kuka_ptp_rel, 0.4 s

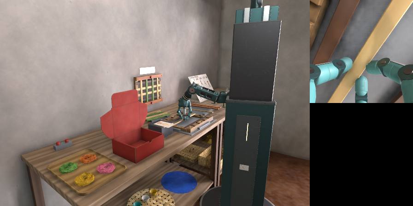R joints -90 9 99 -12 -70 -163, 99 416 34, 0 0 -100, -28 -96 0, 21, tips 0 -23 153, 14 8 149, -14 8 149. Torso joints 713. Base. Camera -1279 55 492, 89 39 -23, 39 -92 -3

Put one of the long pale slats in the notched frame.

PTP_REL {A1 0.28, A2 -0.14, A3 -0.05, A4 0.40, A5 0.32, A6 -0.12}
GRIP(5.5)
